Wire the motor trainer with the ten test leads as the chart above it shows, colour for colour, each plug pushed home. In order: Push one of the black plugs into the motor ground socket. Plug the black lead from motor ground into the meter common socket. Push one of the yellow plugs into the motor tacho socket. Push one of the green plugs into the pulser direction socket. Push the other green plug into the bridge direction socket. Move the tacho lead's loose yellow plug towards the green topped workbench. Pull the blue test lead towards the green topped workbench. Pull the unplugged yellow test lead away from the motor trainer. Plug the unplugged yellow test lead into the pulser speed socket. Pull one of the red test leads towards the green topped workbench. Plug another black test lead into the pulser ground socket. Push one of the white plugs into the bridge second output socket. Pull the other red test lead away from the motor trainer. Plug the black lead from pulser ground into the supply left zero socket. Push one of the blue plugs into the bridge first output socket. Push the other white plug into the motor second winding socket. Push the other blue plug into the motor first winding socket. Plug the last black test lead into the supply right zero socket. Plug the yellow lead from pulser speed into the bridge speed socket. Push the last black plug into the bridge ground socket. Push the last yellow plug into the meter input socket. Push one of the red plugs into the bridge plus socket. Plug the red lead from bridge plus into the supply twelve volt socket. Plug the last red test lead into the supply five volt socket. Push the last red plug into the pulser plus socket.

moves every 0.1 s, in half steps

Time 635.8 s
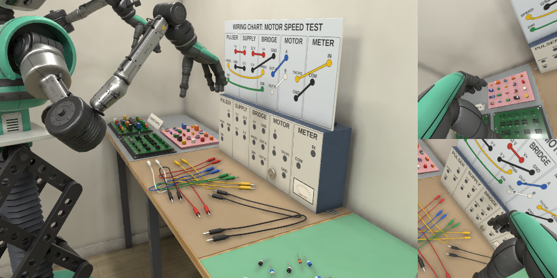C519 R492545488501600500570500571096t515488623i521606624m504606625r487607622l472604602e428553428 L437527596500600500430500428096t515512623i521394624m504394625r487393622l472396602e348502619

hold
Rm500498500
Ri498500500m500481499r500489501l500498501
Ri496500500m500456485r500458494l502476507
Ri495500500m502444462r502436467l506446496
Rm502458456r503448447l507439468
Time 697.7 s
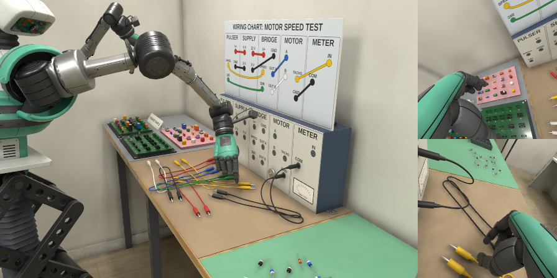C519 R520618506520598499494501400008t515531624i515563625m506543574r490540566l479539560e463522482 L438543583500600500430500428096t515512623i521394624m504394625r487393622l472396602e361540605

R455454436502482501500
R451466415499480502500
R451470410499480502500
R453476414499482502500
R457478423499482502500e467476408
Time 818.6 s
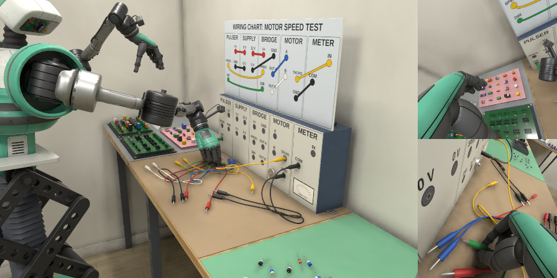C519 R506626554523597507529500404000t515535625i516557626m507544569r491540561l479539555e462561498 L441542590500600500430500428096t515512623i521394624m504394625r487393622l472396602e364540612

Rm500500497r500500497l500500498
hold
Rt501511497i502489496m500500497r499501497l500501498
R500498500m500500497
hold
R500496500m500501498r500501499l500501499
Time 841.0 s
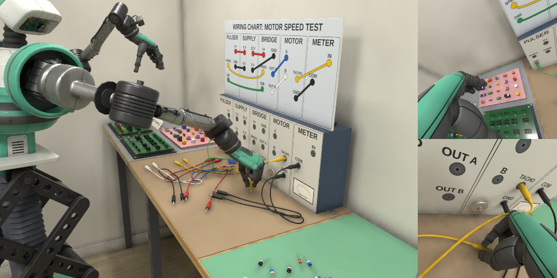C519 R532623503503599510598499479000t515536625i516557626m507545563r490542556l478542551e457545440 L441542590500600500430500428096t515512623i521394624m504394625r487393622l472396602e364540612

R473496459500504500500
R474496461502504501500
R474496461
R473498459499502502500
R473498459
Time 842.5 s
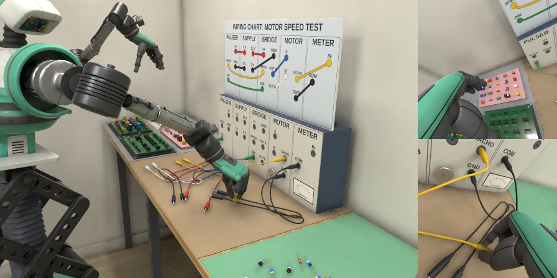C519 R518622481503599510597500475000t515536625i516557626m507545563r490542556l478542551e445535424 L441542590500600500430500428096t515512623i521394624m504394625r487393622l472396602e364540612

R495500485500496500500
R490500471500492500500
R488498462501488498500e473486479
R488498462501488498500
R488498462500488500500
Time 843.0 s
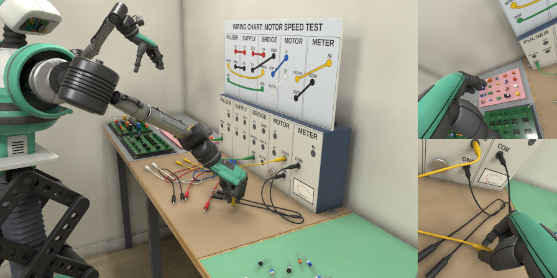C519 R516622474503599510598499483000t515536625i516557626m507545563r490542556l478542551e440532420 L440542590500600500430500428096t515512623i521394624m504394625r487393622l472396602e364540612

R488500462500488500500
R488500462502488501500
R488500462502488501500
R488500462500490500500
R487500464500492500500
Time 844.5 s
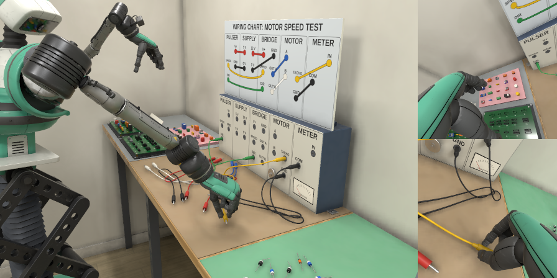C519 R509622455501599511600499499000t515536625i516557626m507545563r490542556l478542551e428522415 L441542590500600500430500428096t515512623i521394624m504394625r487393622l472396602e364540612

R487498471500506500500
R483498462500508500500
R485498463500508500500
R485498463500510500500
R485500463500510500500
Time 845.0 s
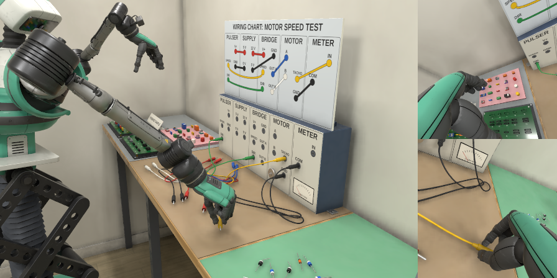C519 R505622446502599511600499491000t515536625i516557626m507545563r490542556l478542551e424520413 L441542590500600500430500428096t515512623i521394624m504394625r487393622l472396602e364540612

R485500463500508500500
R484498465500506500500
R482498464499506502500
R482500464
R484500465500504500500
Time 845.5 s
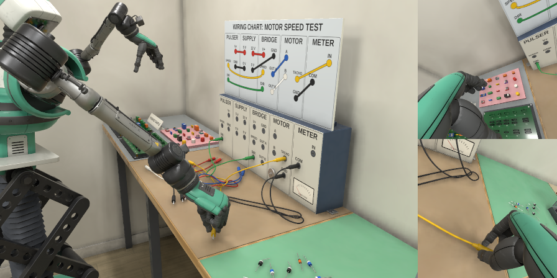C519 R501622436502599510599500486000t515536625i516557626m507545563r490542556l478542551e419517412 L440542590500600500430500428096t515512623i521394624m504394625r487393622l472396602e364540612

R484500467500504500500
R490498478500504500500
hold
hold
hold
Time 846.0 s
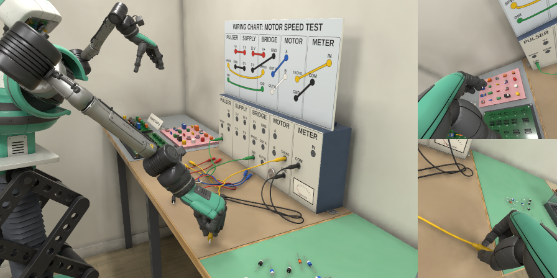C519 R499621433502599510599499484000t515536625i516557626m507545563r490542556l478542551e416516411 L440542590500600500430500428096t515512623i521394624m504394625r487393622l472396602e364540612

hold
hold
R510500503500486500500
R521502508500470500500
R527502509500462500500t499512496r500501500
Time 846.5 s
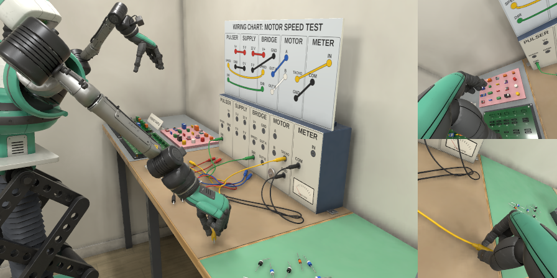C519 R502622434501599510600500497000t515536625i516557626m507545563r490542556l478542551e420514413 L440542590500600500430500428096t515512623i521394624m504394625r487393622l472396602e364540612

R528500507500462500500
R528500507500462500500
R527500509501462498500
R526500511501462498500
R526500511500462500500
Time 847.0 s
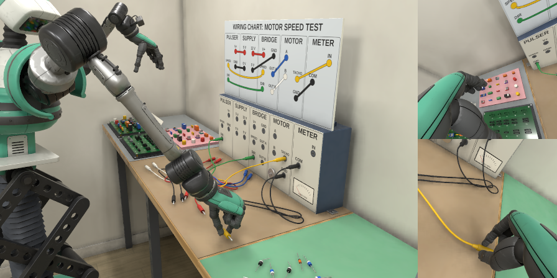C519 R509621436498600510596499528000t514536625i516557626m507545563r490543556l478542551e434510423 L441542590500600500430500428096t515512623i521394624m504394625r487393622l472396602e364540612

R524502514500464500500
R523500516500464500500t501512496
R522500518501462498500
R522500518501462498500
R522502518500462500500
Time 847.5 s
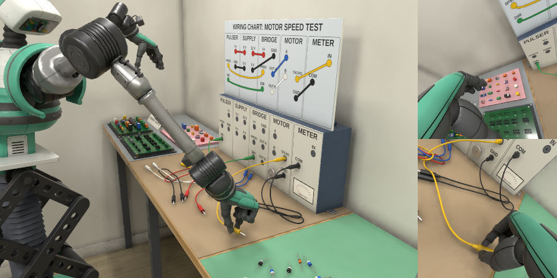C519 R515622441495600508581499558000t514536625i516557626m507545563r490543556l478542551e443514428 L441542590500600500430500428096t515512623i521394624m504394625r487393622l472396602e364540612

R522502518500462500500
R524500519500462500500
R524500519501462498500
R521502519500462500500
R519502523500462500500
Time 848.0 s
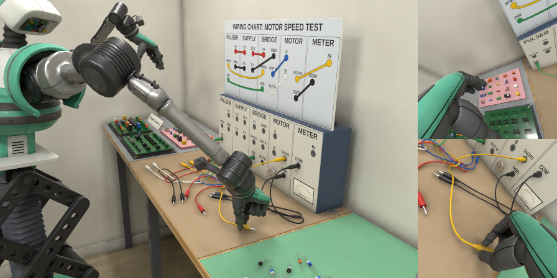C519 R521622446492600505554500584000t514536625i516557626m507545563r490543556l478542551e449524430 L441542590500600500430500428096t515512623i521394624m504394625r487393622l472396602e364540612

R519502527500462500500t502512496i502488496
R519504527501464498500
R516512524501466498500
R514516515500472500500
R508514507500484500500
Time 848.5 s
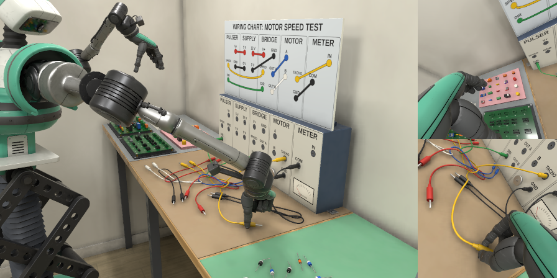C519 R525625451491600503528500596000t515536625i516557626m507545563r490543556l478542551e451540431 L441542590500600500430500428096t515512623i521394624m504394625r487393622l472396602e364540612

hold
R500500500498498499500
hold
hold
Rt501509497i502490497
Rt500503499i500497499
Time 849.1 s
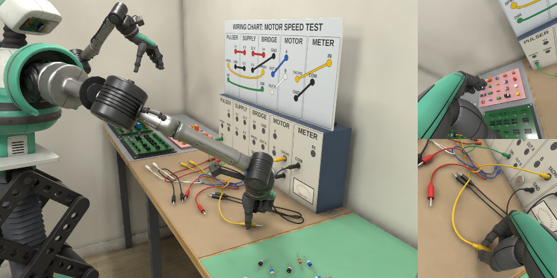C519 R525625451491600502527500596000t515536625i516557626m507545563r490543556l478542551e451543431 L440542590500600500430500428096t515512623i521394624m504394625r487393622l472396602e364540612

Rt500499500i500501500
Rt500499500i500501500
Rt500498500i500502500
Rt500498500i500502500
Rt500496500i499505500m500500502r500499501l500499501
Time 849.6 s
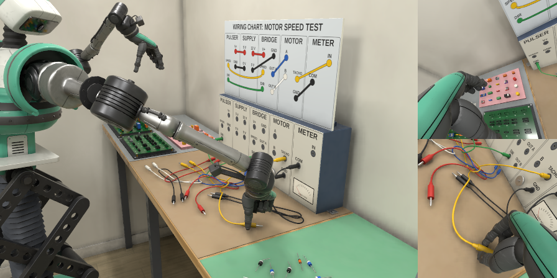C519 R525625451491600502527500596004t515533625i516559626m507545563r490543556l478542551e451543431 L440542590500600500430500428096t515512623i521394624m504394625r487393622l472396602e364540612

Rt500497500i499505499m500501504r500500503l500500503
Rt500500499m500499505r500499504l501498505
Rm500498507r500499503l501499503
Ri500499500r500497504l501497504
Rm500499504r500498504
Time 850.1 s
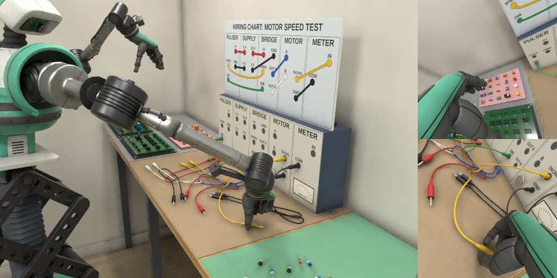C519 R525626451491600502527500596007t515532624i515563625m507544570r490542560l478540555e451543431 L441542590500600500430500428096t515512623i521394624m504394625r487393622l472396602e364540612

R500496500
R500492500m499500502r500500502l500500501
R497484501r500500502l500501501
R485472505502504501500m500500502
R475464511502512501500l501501501e502404508
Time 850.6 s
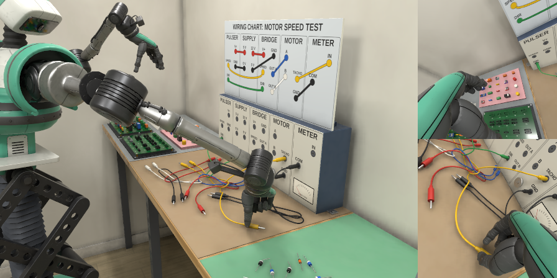C519 R524623452491600503528500596005t515532624i515562625m506543574r490540565l478539559e451538431 L441542590500600500430500428096t515512623i521394624m504394625r487393622l472396602e364540612

R471466518501524503500
R474472524499534502500
R481476528500538500500
R482482526500538500500
R484486527502540501500
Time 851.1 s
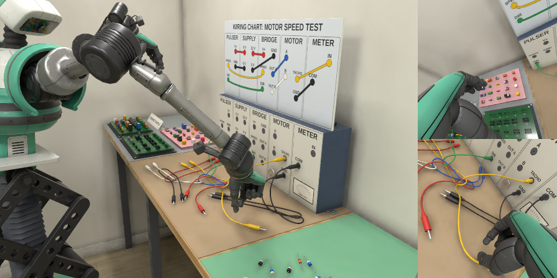C519 R518616458492600505553500585005t515532624i515562625m507543575r490540566l479539559e448516433 L440542590500600500430500428096t515512623i521394624m504394625r487393622l472396602e364540612

R485486529500540500500
R484484530500538500500
R484484530500538500500
R485484533500538500500
R485488533499538502500
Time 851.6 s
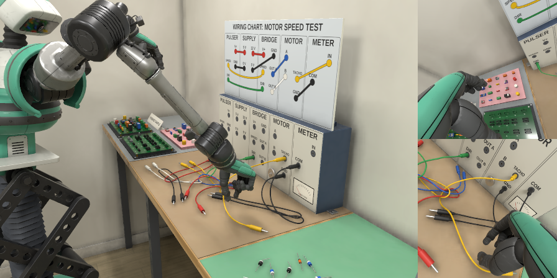C519 R514612466494599508579500561005t515532624i515562625m507543575r490540566l479539559e443505434 L440542590500600500430500428096t515512623i521394624m504394625r487393622l472396602e364540612

R486490538499538502500
R488494544500538500500
R488496547500538500500
R489500549500538500500
R490500552500540500500
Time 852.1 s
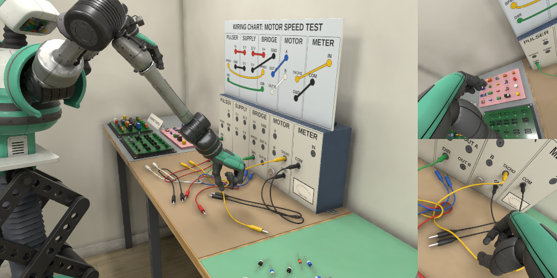C519 R511611477497599510595500532005t515532624i515562625m507543575r490540566l479539559e442501436 L440542590500600500430500428096t515512623i521394624m504394625r487393622l472396602e364540612

R489502554500540500500
R490502552498538499500
R490502552497538501500e524520510
R492500553500538500500e528526512
R490502552500538500500
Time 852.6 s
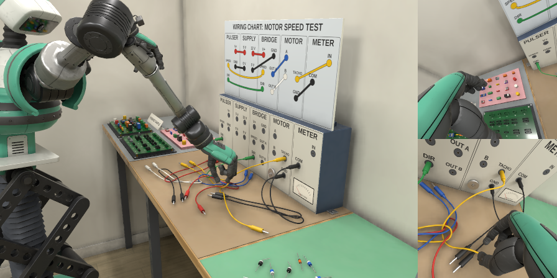C519 R509612491500599510600500497005t515532624i515562625m507543575r490540566l479539559e447505437 L441542590500600500430500428096t515512623i521394624m504394625r487393622l472396602e364540612

R489502549500536500500
R491500543500532500500
R496500526500520500500
R499500509
R500500500498502499500
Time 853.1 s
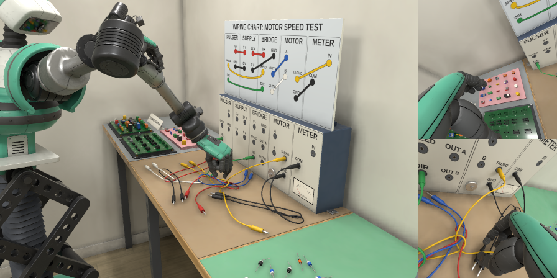C519 R507612499502599510597500475005t515532624i515562625m507543575r490540566l479539559e452515437 L441542590500600500430500428096t515512623i521394624m504394625r487393622l472396602e364540612

hold
R500498500500500500500
hold
hold
R509508512500512500500e514534504
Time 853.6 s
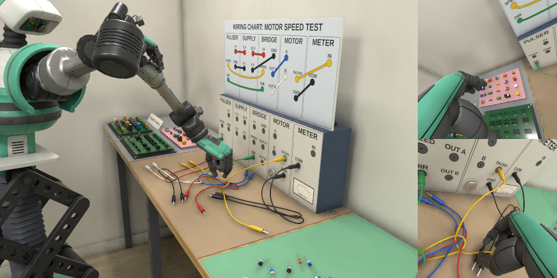C519 R507612499503599510597500475005t515532624i515562625m507543575r490540566l479539559e452516437 L441542590500600500430500428096t515512623i521394624m504394625r487393622l472396602e364540612

R517516522500524500500e524570503
R521522519498532499500e529564515
R524518514499532497500e530526536
R520524517499526497500e534496560
R517528519501516498500
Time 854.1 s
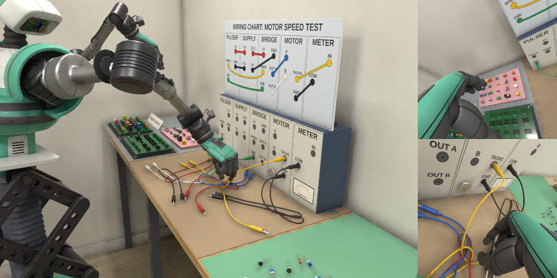C519 R512617504506599509588499453005t515532624i515562625m507543575r490540566l479539559e459525444 L441542590500600500430500428096t515512623i521394624m504394625r487393622l472396602e364540612

R508534514500508500500
R503532507e514490539
R501522503
R500510500
hold
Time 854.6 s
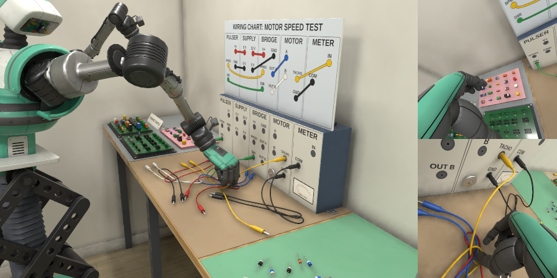C519 R513624507506599509587499450005t515532624i515562625m507543575r490540566l479539559e463523453 L441542590500600500430500428096t515512623i521394624m504394625r487393622l472396602e364541612

hold
hold
hold
R501504503t500502500i500497500
R501508505t500503500i501495500
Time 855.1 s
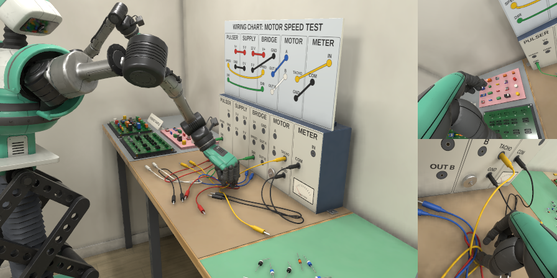C519 R513624507506599509587499450005t515532624i515561625m507543575r490540566l479539559e463523453 L441542590500600500430500428096t515512623i521394624m504394625r487393622l472396602e364541612

R501506505
Rt500503500i501495500
Rt500503500i500495500
Ri500495500
Rt500504500i500495499
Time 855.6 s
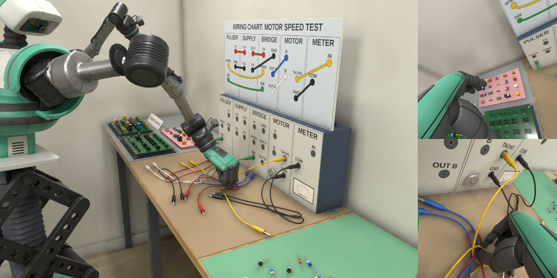C519 R514625508506599509587499450000t515536624i516554626m507543575r490540566l479539559e463523455 L440542590500600500430500428096t515512623i521394624m504394625r487393622l472396602e364541612

Rt500504500i501495499
Rt500505500i501495499
Rt500506500
Rt500507499i501495498
R501498498t500507499
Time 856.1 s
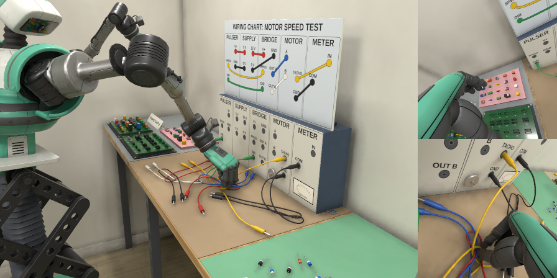C519 R514625508506599509587499450000t515538626i517553626m507543575r490540566l479539559e463523455 L440542590500600500430500428096t515512623i521394624m504394625r487393622l472396602e364541612

R502494492t501508498i501493498m500500499
R506490482t501512496i502487496m500500497r500501498l500500498
R509488473t502515494i503483494r500500497
R509490466i503483494m500500497l501500497
R508496463t501517494m500500497r500500497
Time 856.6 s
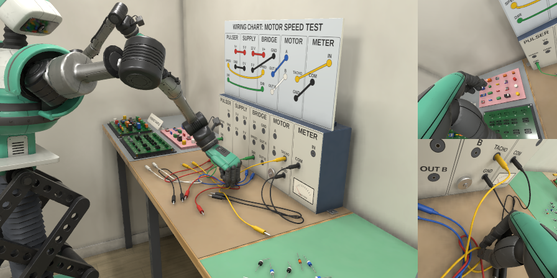C519 R515623503506599509587499450000t518537626i521551626m507543572r490540563l479539557e461524449 L441542590500600500430500428096t515512623i521394624m504394625r487393622l472396602e364541612

R507500469m500500497r500500497l501501498
R504500481t496519494m500500497l500500498
Rm500500497r500500497l500500498
Rm500500497l500500498
Rt496520493m500500497r500501497l500501498
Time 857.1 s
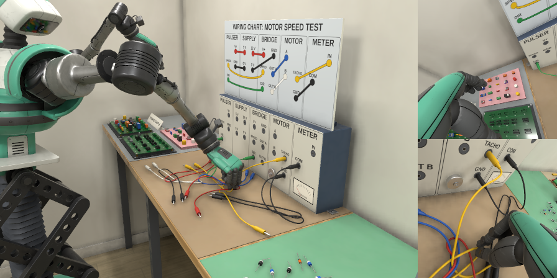C519 R516623498506599509587499450000t521537626i525550625m507543567r490540560l479540554e459526444 L441542590500600500430500428096t515512623i521394624m504394625r487393622l472396602e364541612

Rm500500497l500501498
Rm500501498
Rm500501498r500501499l500501499
Rm500501499l500501499
R501500498500498500500m500501499r500501499
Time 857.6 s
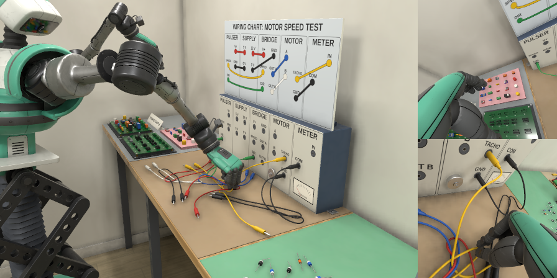C519 R516623498506599509587499450000t521537626i525550625m507544563r490541557l478541551e459526444 L441542590500600500430500428096t515512623i521394624m504394625r487393622l472396602e364541612

R505498484500492500500r499501499
R509498470500484500500e475522452
R509500466502480501500r499502499e470516452
R511500467503478499500e480488474
R512500465500480500500e488462493
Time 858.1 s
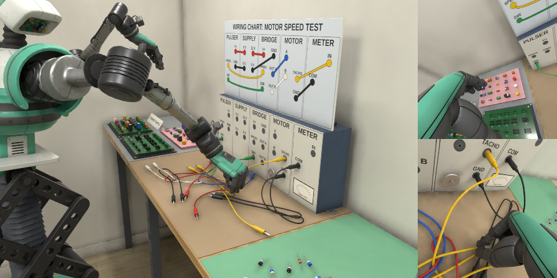C519 R519622491505599510593499464000t521537626i525550625m507545563r489543556l478542551e455528436 L440542590500600500430500428096t515512623i521394624m504394625r487393622l472396602e364541612

R514496462498480499500
R510500460500480500500
R512498461500480500500
R512496461500482500500
R511496462500482500500
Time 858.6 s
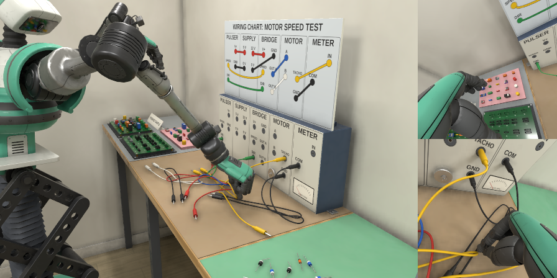C519 R522622481503599510598499480000t513547623i523542623m507545563r489543556l478542551e452517437 L441542590500600500430500428096t515512623i521394624m504394625r487393622l472396602e364540612

R507496476t503509497
hold
Rt504509497
R500500500t503496502i494508503m500499502r500499502l501500501
Rm500499506r501498505l501499504
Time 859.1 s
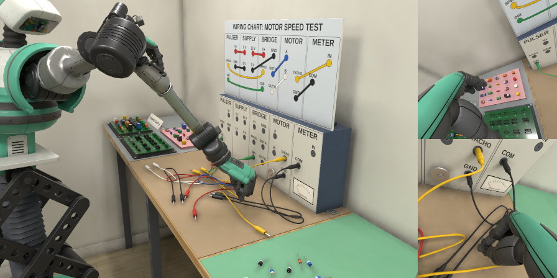C519 R523621479503599510599499483000t510546623i521545624m507544564r490543557l478542552e452515437 L441542590500600500430500428096t515512623i521394624m504394625r487393622l472396602e364540612

Rm500499508r501498507l501498506
Rt506498501m500499507r500498506l500498506
Rt506498501m500500505r500499505l500499504
Ri500505502
Rm500500502l501500501
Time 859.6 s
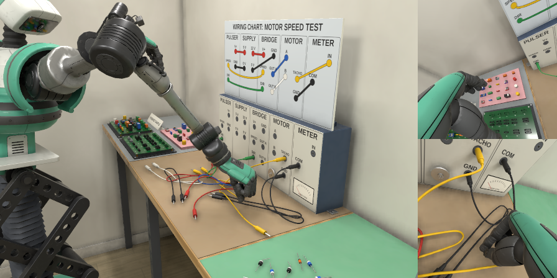C519 R523621479503599510599499483000t508545623i518547624m507544573r490540565l478539559e452515437 L441542590500600500430500428096t515512623i521394624m504394625r487393622l472396602e364540612

Rt506498501r500500501
Rt506501499i501501500
Rm500500498r500500498l500500499
Rm500500497r500500497l500500498
Rt505500500m500500497l500500497
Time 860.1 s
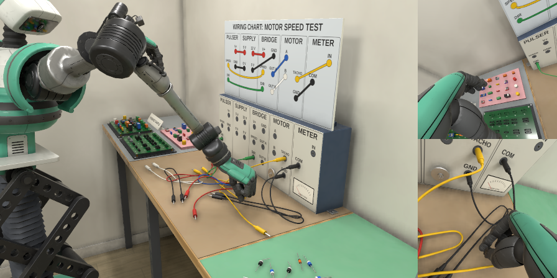C519 R523621479503599510599499483000t509546622i519546624m507543572r490540564l479539558e452515437 L441542590500600500430500428096t515512623i521394624m504394625r487393622l472396602e364540612

Rm500500497r500500498
R501498503500496500500t504500500i501502501
R502496515500484500500t504496501i501506502m499500500
R504492528500472500500t504488502i500513503m500500503r500500502l500500502
R505488535500466500500t503483502i499518503m500500505r500501503l500500503
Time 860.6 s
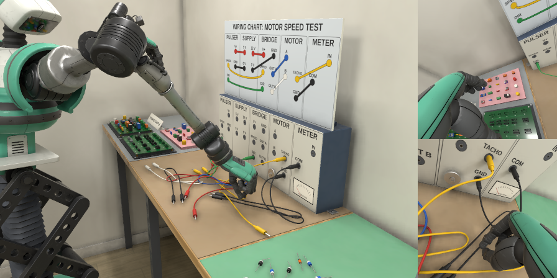C519 R523621482501599510600499496000t511539623i520554626m506543571r490540563l479539557e452515438 L441542590500600500430500428096t515512623i521394624m504394625r487393622l472396602e364540612

R504488537498464499500t502486501i499514501
R504488537500462500500t501493500i499507500r500500502l500500502
R506488536500464500500i498502499
R507488535500464500500
R507490532500466500500t501501501
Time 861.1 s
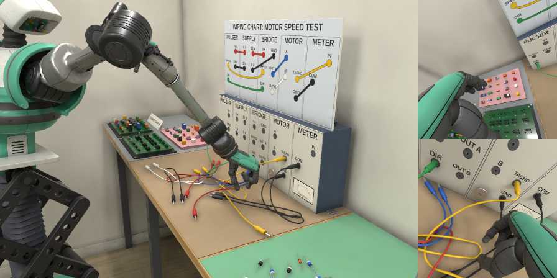C519 R524618491498600509597499525010t513529623i518564626m506543574r491540566l478539559e454511444 L441542590500600500430500428096t515512623i521394624m504394625r487393622l472396602e364540612

R502492520501478498500i498499500
R499496509
Rt501501500
hold
R501500503
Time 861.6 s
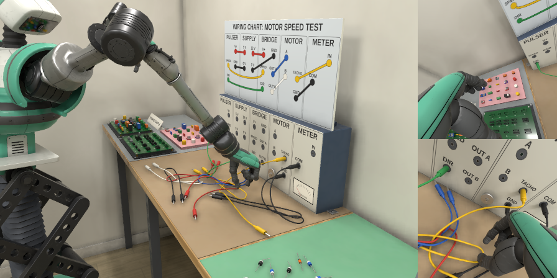C519 R524617494498600509594499535008t514530624i516563626m506543574r491540566l478539559e455510447 L440542590500600500430500428096t515512623i521394624m504394625r487393622l472396602e364540612

R499508513t501500500
R497516521e512514512
R496526523e512522507
R498528520e511532497
R498528511e508532491
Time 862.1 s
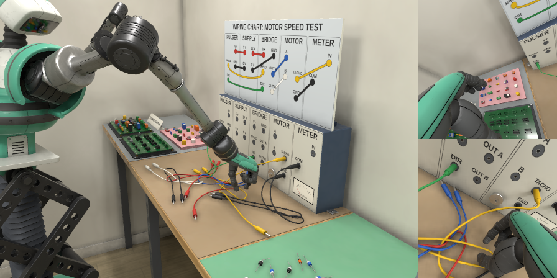C519 R524622499498600509594499535008t515530624i516563626m506543574r491540566l478539559e457514447 L440542590500600500430500428096t515512623i521394624m504394625r487393622l472396602e364540612

R499522502500498500500e505526491
R498514499e502518492
Re500508496
hold
hold
Rt500502500i500496500
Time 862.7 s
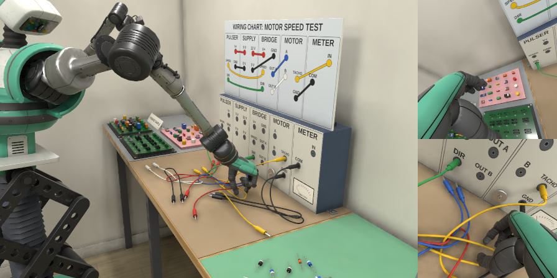C519 R524625499497600509593499536008t515530624i516563626m506543574r491540566l478539559e458518446 L441542590500600500430500428096t515512623i521394624m504394625r487393622l472396602e364540612

Rt500504500i500494500
Rt500504500i500494500
Rt500504500i501494500
Rt500504500i501493500
Rt500504500i501494499
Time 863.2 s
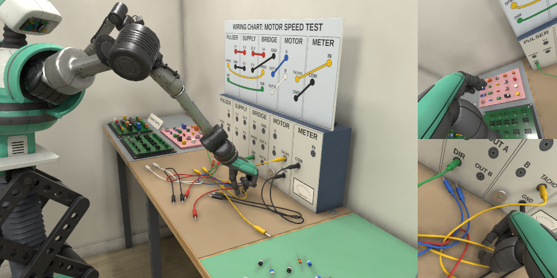C519 R524625499497600509593499536000t515536624i516555626m506543574r491540566l478539559e458518446 L441542590500600500430500428096t515512623i521394624m504394625r487393622l472396602e364540612

Rt500504500i501494499
Rt500504500i501495499
Rt500504500
Rt500506500i500496499
Rt500507500
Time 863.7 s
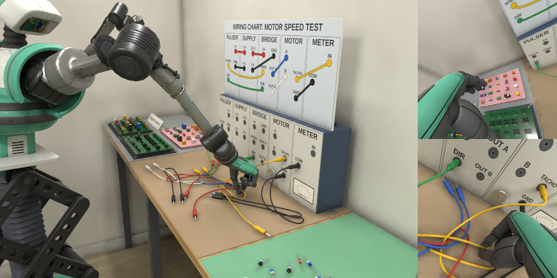C519 R524625499497600509593499536000t515539625i517551626m506543574r491540566l478539559e458518446 L441542590500600500430500428096t515512623i521394624m504394625r487393622l472396602e364540612

Rt500507499
Rt501506498i501495499
Rt501513495i502488496m500500498r500500498l500500498
Rt502519492i503482492m500500497r500500497l501500497
R501498498500502500500t502520492i503481492m500500497
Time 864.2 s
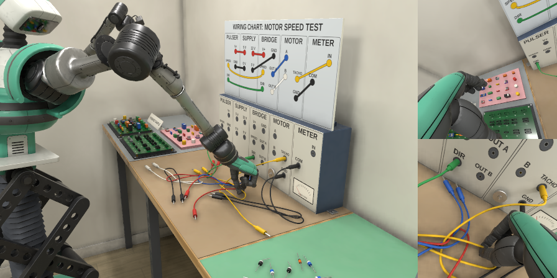C519 R524625499497600509593499536000t515541625i517551625m506544572r491540564l479539558e458518446 L441542590500600500430500428096t515512623i521394624m504394625r487393622l472396602e364540612

R504494486500508500500m500500497r499500497l501501497
R506488474500514500500m500500497r499500497
R509484466500516500500m500500497l500500498
R509484466500516500500i502482492m500500497r500501497l500500498
R508486463500518500500m500500497l500500498
